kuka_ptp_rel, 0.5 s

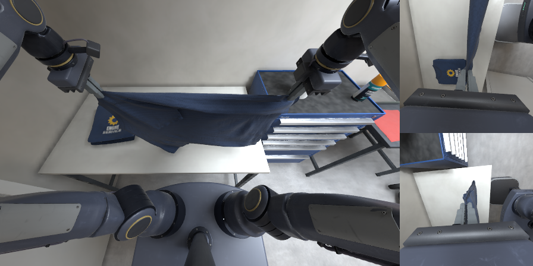R joints 28 -8 30 88 -16 88 -91, 375 -296 1293, 20 1 -98, -98 -1 -20, 4. L joints -42 -7 -34 85 -25 91 -86, 383 325 1295, 21 0 -98, -98 -2 -21, 4. Torso joints 588. Base. Head 0 57. Camera 41 0 1588, 54 0 -84, 0 -100 0

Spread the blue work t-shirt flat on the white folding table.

R: PTP_REL {A1 -1.20, A2 -2.73, A3 0.17, A4 -6.68, A5 0.93, A6 7.71, A7 -0.63}
R: GRIP(0.0)
L: PTP_REL {A1 -4.41, A2 -3.63, A3 3.53, A4 -5.57, A5 -3.13, A6 9.25, A7 2.25}
L: GRIP(0.0)
